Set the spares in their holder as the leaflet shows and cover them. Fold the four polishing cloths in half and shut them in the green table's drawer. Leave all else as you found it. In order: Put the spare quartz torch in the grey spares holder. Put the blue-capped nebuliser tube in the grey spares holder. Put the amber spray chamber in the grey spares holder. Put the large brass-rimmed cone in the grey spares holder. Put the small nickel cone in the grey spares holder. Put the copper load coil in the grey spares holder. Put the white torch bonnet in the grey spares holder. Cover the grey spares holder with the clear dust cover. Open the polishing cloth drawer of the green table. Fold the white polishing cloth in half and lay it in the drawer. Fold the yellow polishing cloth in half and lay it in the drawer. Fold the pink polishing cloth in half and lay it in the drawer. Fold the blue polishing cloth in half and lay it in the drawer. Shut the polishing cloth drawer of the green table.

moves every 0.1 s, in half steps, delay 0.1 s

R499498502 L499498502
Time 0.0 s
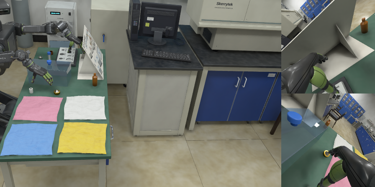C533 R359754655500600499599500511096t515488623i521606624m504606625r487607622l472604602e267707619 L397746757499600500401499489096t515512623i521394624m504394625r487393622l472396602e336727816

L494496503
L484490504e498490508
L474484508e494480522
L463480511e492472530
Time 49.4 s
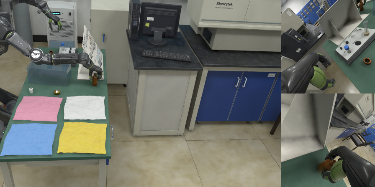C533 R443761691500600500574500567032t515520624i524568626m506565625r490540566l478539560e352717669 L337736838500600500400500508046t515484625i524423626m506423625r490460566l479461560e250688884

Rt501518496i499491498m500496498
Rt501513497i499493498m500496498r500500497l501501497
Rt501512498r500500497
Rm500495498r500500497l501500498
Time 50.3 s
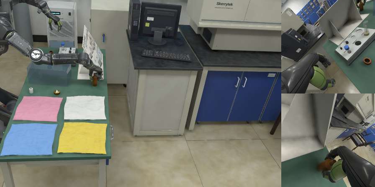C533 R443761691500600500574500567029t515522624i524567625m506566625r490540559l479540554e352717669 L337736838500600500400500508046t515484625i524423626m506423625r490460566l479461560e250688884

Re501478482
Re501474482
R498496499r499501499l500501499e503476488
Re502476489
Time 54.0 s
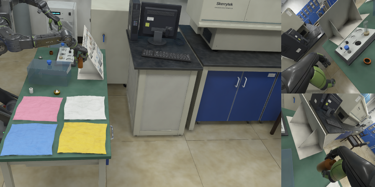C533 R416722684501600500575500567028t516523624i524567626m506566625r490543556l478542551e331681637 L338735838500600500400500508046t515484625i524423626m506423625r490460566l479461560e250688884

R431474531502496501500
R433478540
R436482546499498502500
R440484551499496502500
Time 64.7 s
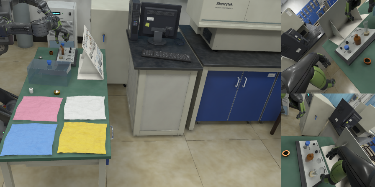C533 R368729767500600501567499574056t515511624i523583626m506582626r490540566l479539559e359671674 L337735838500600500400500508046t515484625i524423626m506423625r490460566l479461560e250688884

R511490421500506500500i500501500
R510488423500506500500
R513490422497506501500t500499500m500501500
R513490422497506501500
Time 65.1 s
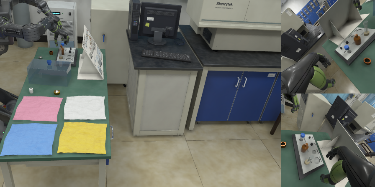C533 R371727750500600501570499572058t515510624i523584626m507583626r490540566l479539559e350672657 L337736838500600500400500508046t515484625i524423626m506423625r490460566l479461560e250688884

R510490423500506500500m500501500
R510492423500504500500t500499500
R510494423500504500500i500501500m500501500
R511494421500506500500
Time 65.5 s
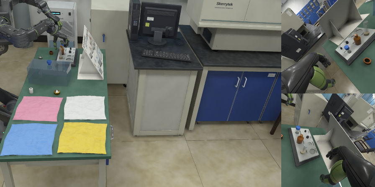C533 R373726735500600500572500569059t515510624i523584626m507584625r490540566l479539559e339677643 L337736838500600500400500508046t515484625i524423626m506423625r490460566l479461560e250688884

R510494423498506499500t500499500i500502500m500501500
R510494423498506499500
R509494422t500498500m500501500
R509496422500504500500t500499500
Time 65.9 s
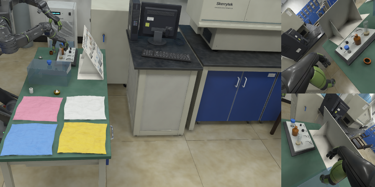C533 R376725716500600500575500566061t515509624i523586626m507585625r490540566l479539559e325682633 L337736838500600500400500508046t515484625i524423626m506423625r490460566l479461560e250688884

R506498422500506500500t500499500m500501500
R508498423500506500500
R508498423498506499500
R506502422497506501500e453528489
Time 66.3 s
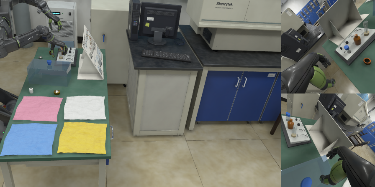C533 R378724699501600501578499563063t515508624i523586626m507586625r490540566l479539559e312688627 L337735838500600500400500508046t515484625i524423626m506423625r490460566l479461560e250688884

R506506422499506502500
R508508423500506500500
R506512422
R507512425498504499500
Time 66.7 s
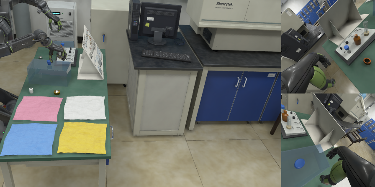C533 R379726682500600500580500560063t515508624i523586626m507586625r490540566l479539559e302693624 L337735838500600500400500508046t515484625i524423626m506423625r490460566l479461560e250688884

R506516427498506499500
R506522427500506500500
R504532433500504500500e475516499
R501546443e481516501
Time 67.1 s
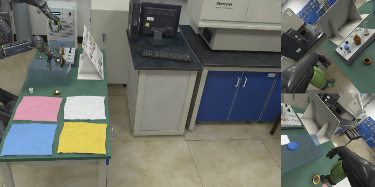C533 R381731666500600501582499557063t515508624i523586626m507586625r490540566l479539559e294696623 L337735838500600500400500508046t515484625i524423626m506423625r490460566l479461560e250688884

R500556456e479512500
R500566468e484508500
R499568481e493504500
R500564488e496502500
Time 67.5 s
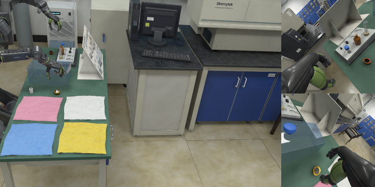C533 R381744657500600501582499557063t515508624i523586626m507586625r490540566l479539559e291699623 L337735837501600500400500508046t515484625i524423626m506423625r490460566l479461560e250688884

R499552495e500500500
R497536498e502502501
R497522501
hold
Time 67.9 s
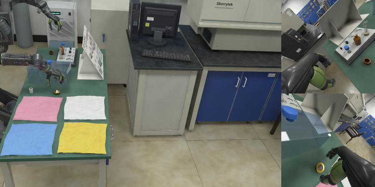C533 R381755655500600501582500557063t515508624i523586626m507586625r490540566l479539559e290699623 L337735838500600500400500508046t515484625i524423626m506423625r490460566l479461560e250688884

hold
R497498501
hold
R500502500
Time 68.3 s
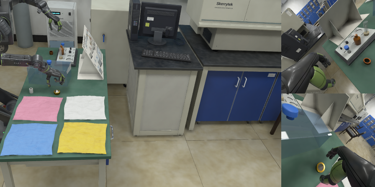C533 R381756655500600501582499557063t515508624i523586626m507586625r490540566l479539559e290699623 L337735838500600500400500508046t515484625i524423626m506423625r490460566l479461560e250688884

R502506501
R502512501
R502520501497502501500
R502524501
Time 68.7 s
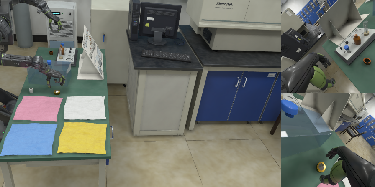C533 R382758655500600500583500556063t515508624i523586626m507586625r490540566l479539559e291699623 L337735838500600500400500508046t515484625i524423626m506423625r490460566l479461560e250688884

R501524503
R501522503
R502518501
R502510501
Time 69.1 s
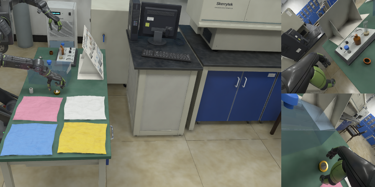C533 R382763655500600500583500556063t515508624i523586626m507586625r490540566l479539559e293698623 L337735838500600500400500508046t515484625i524423626m506423625r490460566l479461560e250688884

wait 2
R499498502
hold
R500500500
R500504500
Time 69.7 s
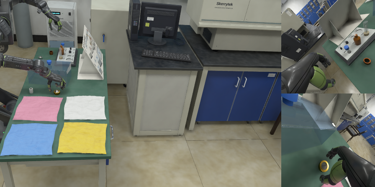C533 R382765655500600500583500556063t515508624i523586626m507586625r490540566l479539559e293698624 L337735838500600500400500508046t515484625i524423626m506423625r490460566l479461560e250688884

R499506502
R499508502
R499508502
R501508503
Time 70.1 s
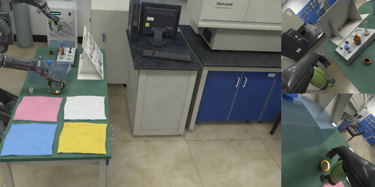C533 R383767655500600500583500556063t515508624i523586626m507586625r490540566l479539559e294698624 L337735838500600500400500508046t515484625i524423626m506423625r490460566l479461560e250688884

R501510503
R499510502
R500508500e507490500
R500508500e512488500
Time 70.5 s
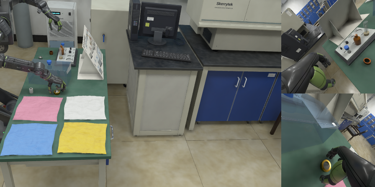C533 R383769656500600500583500556063t515508624i523586626m507586625r490540566l479539559e295697624 L337735838500600500400500508046t515484625i524423626m506423625r490460566l479461560e250688884

R499506502e507490500
R499502502e503494499
hold
hold
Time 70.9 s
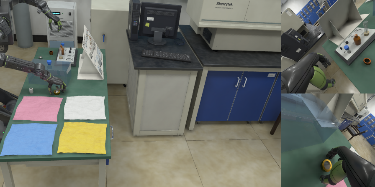C533 R383771656500600500583500556063t515508624i523586626m507586625r490540566l479539559e297695624 L337736838500600500400500508046t515484625i524423626m506423625r490460566l479461560e250688884

hold
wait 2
R500498504
hold
hold
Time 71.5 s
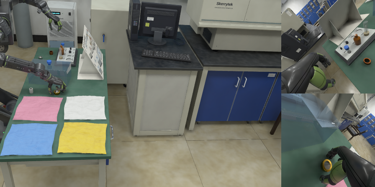C533 R383771656500600500583500556063t515508624i523586626m507586625r490540566l479539559e297695624 L337735838500600500400500508046t515484625i524423626m506423625r490460566l479461560e250688884

R499498502
hold
Rt500502500m500498500
Rt500505500i500497500m500495500
Rm500495500
Rt500504500m500495500
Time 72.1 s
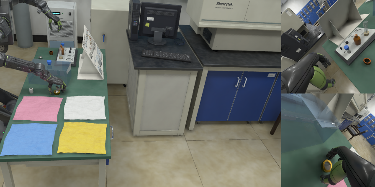C533 R383771656500600500583500556060t515510624i523585626m507584625r490540566l479539559e297695624 L337735838500600500400500508046t515484625i524423626m506423625r490460566l479461560e250688884

Rt500504500i500497500m500495500
Rt500504500m500495500
Rt500504500i500496500m500495500
Rt500504500i500495500m500495500
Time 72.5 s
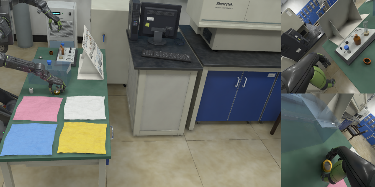C533 R383771656500600500583500556049t515515625i523581626m507577625r490540566l479539559e297695624 L337735838500600500400500508046t515484625i524423626m506423625r490460566l479461560e250688884

Rt500504500i500494500m500495500
Rt500504500i500494500m500495500
Rt499504500i500493500m500499500
Rt499499500i500493500
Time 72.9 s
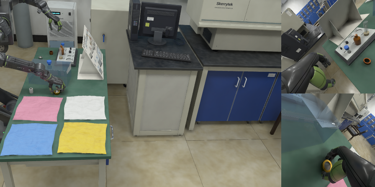C533 R383771656500600500583500556040t516518625i523574626m507572626r490540566l479539559e297695624 L337735838500600500400500508046t515484625i524423626m506423625r490460566l479461560e250688884

Ri500493499
Rt500503499i500497499m500498499
Rt501511499i500497499m500495499r500500499l500500499
Rt501514498i500496499m500495499r500500497l500500497
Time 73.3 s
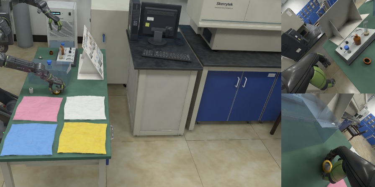C533 R383771656500600500583500556038t515517625i524569626m507572625r490540566l479539559e297695624 L337735838500600500400500508046t515484625i524423626m506423625r490460566l479461560e250688884

R499498502t501512498l501500497
Rt501512498i499494499m499495498r500500497
Rm499494498r500500497l501501498
Rl500500498
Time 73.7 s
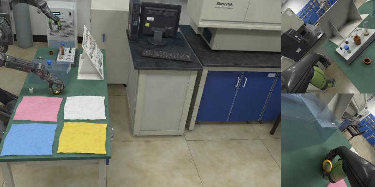C533 R383771656500600500583500556035t515520624i524569626m507571625r490540563l479539556e297695624 L337735837500600500400500508046t515484625i524423626m506423625r490460566l479461560e250688884

Rt501512498r500500497l500500498
Rl500500498
Ri499493498r500501497l500501498
Rt501513497l500501498
R499490502
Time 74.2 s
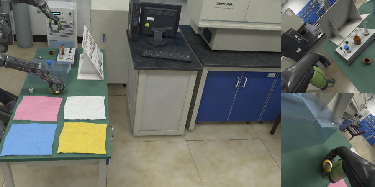C533 R383771656500600500583500556035t515520624i524569626m506571625r490540559l479540553e297695624 L337735838500600500400500508046t515484625i524423626m506423625r490460566l479461560e250688884

R499478502t501514497m500494498r499501498l500501499
R499460502
R499446502m500493498r500501499l500501499
R499434502t501515497i499492498r500502499
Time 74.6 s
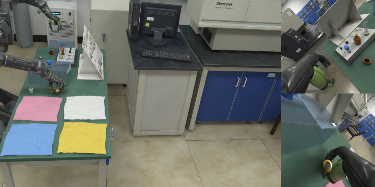C533 R383767656500600500583500556035t515520624i524569625m506571625r490542556l478541551e295695623 L337735837500600500400500508046t515484625i524423626m506423625r490460566l479461560e250688884

R499426502500498500500
R500422504500496500500
R500420507502494501500e497506501
R502420513502490501500e506506501
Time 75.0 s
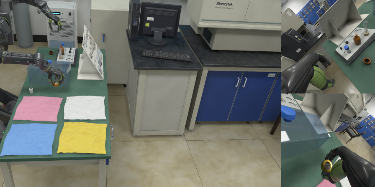C533 R383752656500600499582500557035t515520624i524569625m506571625r490543556l478542551e292695623 L337735837500600500400500508046t515484625i524423626m506423625r490460566l479461560e250688884

R501422519501486498500
R501430531500484500500
R501440547500482500500
R501452561500482500500
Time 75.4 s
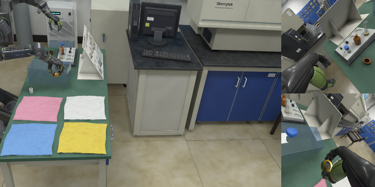C533 R383736660500600500576500565035t515520624i524569625m506571625r490543556l478542551e294695623 L337735837500600500400500508046t515484625i524423626m506423625r490460566l479461560e250688884

R501462570500484500500
R502470573500486500500
R501474574502486501500
R498480575502486501500
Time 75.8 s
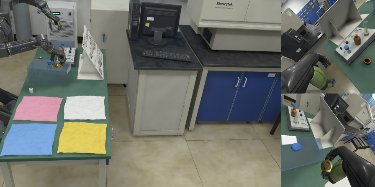C533 R383728672501600500569500573035t515520624i524569625m506571625r490543556l478542551e302692624 L337735838500600500400500508046t515484625i524423626m506423625r490460566l479461560e250688884

R497484577500486500500
R499490578500486500500
R499494578500484500500
R497498577501482498500
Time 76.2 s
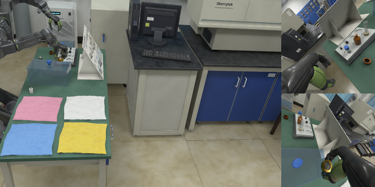C533 R383724691500600500559500581035t515520624i524569625m506571625r490543556l478542551e312688627 L337735838500600500400500508046t515484625i524423626m506423625r490460566l479461560e250688884

R496500579501482498500
R497502577502482501500
R497504577502482501500
R497506577501482498500e551478532
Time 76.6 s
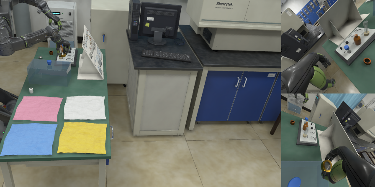C533 R383725707500600500548500588035t515520624i524569625m506571625r490543556l478542551e323684631 L337736838500600500400500508046t515484625i524423626m506423625r490460566l479461560e250688884

R495506576501482498500e550474534
R495504576500484500500
R493508575500484500500
R493510575501484498500
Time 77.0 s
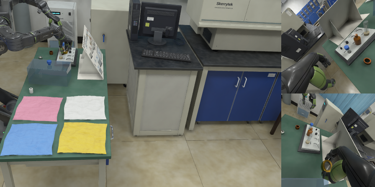C533 R383727722500600500537500593035t515520624i524569625m506571625r490543556l478542551e334679639 L338736838500600500400500508046t515484625i524423626m506423625r490460566l479461560e250688884

R493512575501486498500
R493514575500488500500
R493520572500488500500
R492526569501488498500e542498555
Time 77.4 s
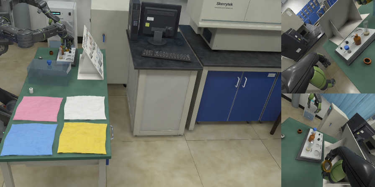C533 R382730741500600500525500597035t515520624i524569625m506571625r490543556l478542551e345677650 L337736838500600500400500508046t515484625i524423626m506423625r490460566l479461560e250688884

R493530568503490499500e537498552
R491536562502492501500
R493544556500492500500
R493554547
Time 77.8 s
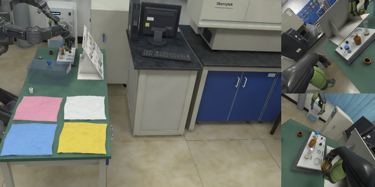C533 R381737756500600500517500598035t515520624i524569625m506571625r490543556l478542551e354678662 L337736838500600500400500508046t515484625i524423626m506423625r490460566l479461560e250688884

R494562534501498498500
R495562520
R496558511e509520519
R495546504
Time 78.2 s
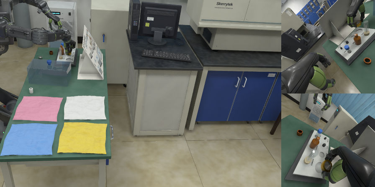C533 R380751764500600500515500599035t515520624i524569625m506571625r490543556l478542551e359683670 L337736838500600500400500508046t515484625i524423626m506423625r490460566l479461560e250688884

R497532501
R498516499
Rm501492497
hold
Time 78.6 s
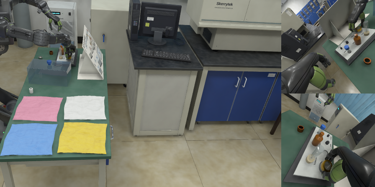C533 R380759765500600500515500599035t515520624i524569625m506571625r490543556l478542551e360686672 L337736838500600500400500508046t515484625i524423626m506423625r490460566l479461560e250688884

hold
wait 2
R499496497
hold
R498496496
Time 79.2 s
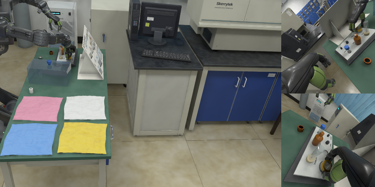C533 R380759765500600500515500599035t515520624i524569625m507571625r490543556l478542551e360686672 L337736838500600500400500508046t515484625i524423626m506423625r490460566l479461560e250688884

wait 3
R498498499
hold
R497500501
R497502501
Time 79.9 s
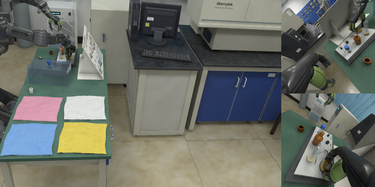C533 R380759765500600500515500599035t515520624i524569625m507571625r490543556l478542551e360686672 L337736838500600500400500508046t515484625i524423626m506423625r490460566l479461560e250688884

R497504501
R497504501
R498502499
R498502499t502515497
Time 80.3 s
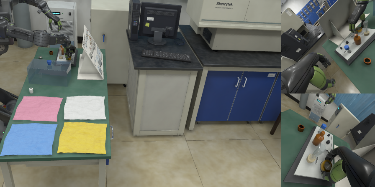C533 R380760765500600500515500599035t515520624i524569625m507571625r490543556l478542551e360687672 L337736838500600500400500508046t515484625i524423626m506423625r490460566l479461560e250688884

R498504499
R498504499
R498504499
R498504499
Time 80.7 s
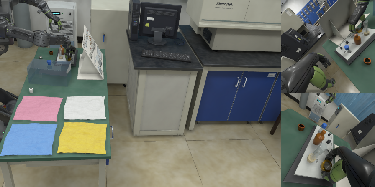C533 R380762765500600500515500599035t516520624i524569625m507571625r490543556l478542551e360688673 L337736838500600500400500508046t515484625i524423626m506423625r490460566l479461560e250688884

R498504499
R498498499
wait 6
R499498497
hold
R501496498
hold
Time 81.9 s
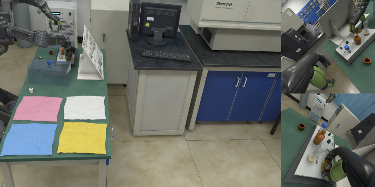C533 R380762765500600500515500599035t516520624i524569625m507570625r490543556l478542551e360688673 L337736838500600500400500508046t515484625i524423626m506423625r490460566l479461560e250688884

R500498500
hold
R498500499
R498502499
hold
R498498499
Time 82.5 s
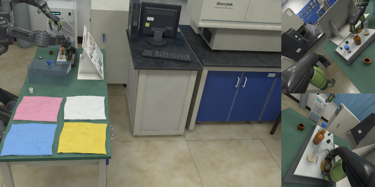C533 R380762765500600500515500599035t516520624i524569625m507570625r490543556l478542551e360688673 L337736838500600500400500508046t515484625i524423626m506423625r490460566l479461560e250688884

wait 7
R498498499
hold
hold
Rt500508499i499496499m500496499
Rt500501500i500499500m500499500
Rt500498500i500502500m500502500
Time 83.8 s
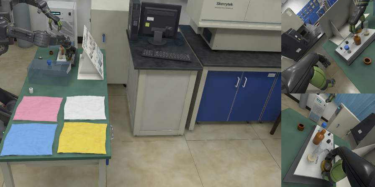C533 R380762765500600500515500599035t516519624i524569625m507571625r490543556l478542551e360688673 L337736838500600500400500508046t515484625i524423626m506423625r490460566l479461560e250688884

Rt500496500i500504500m500504500
Rt500493500i500511500m500509500r500499502l500499501
Rt500493500i500511500r500496504l501497503
Rt500498500i500507500r500499505l501498505
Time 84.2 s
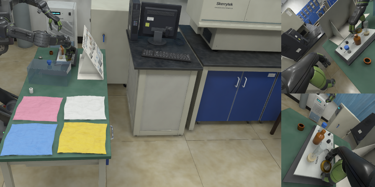C533 R380762765500600500515500599049t516513624i524577625m507578625r490542557l478541551e360688673 L337736838500600500400500508046t515484625i524423626m506423625r490460566l479461560e250688884

Ri500502500m499501500r500499503
Rr500501504l500500502
Ri500499500r500501503l500500503
Rt499501500r500501503
